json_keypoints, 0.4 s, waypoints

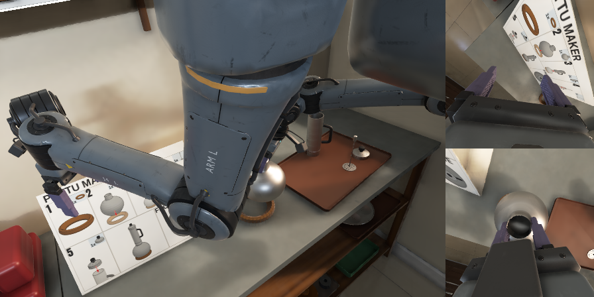R 464 -5 183, 25 18 -95, 57 -82 0, 47. L 448 471 322, 4 0 -100, 76 -65 3, 94. Base. Camera -102 341 712, 76 -30 -57, -44 -89 -12
{"right": {"points": [433.2, -27.0, 297.0, 444.4, 22.2, 183.1, 483.1, -32.8, 183.0]}, "left": {"points": [443.1, 470.1, 441.6, 491.5, 433.6, 323.4, 405.0, 507.8, 320.0]}, "base": [0.0, 0.0, 0.000]}

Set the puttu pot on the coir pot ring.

{"right": {"points": [433.4, 7.6, 261.8, 444.5, 53.5, 147.9, 480.2, 9.1, 147.7]}, "left": {"points": [443.2, 469.9, 441.5, 491.6, 433.3, 323.4, 405.2, 507.5, 319.9]}, "base": [-0.1, 0.1, 0.000]}
